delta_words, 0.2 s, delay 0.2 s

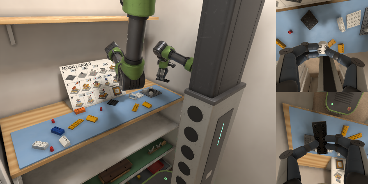R 183 451 1129, 1 100 0, -54 0 -84, 15, tips 0 -16 130, 12 15 131, -12 15 131. L -74 453 1054, 1 100 0, 89 -1 45, 14, tips 0 16 130, 12 -15 131, -12 -15 131. Base. Camera 626, 1 44 90, 100 -3 0

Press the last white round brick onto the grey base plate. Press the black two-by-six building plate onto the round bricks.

R right 7 down 3 away 7 tipaway 0 close 15t500505497i500496498m500496498 L right 7 away 7 tipaway 0 close 14t500493497i500505498m500505498 B503420501
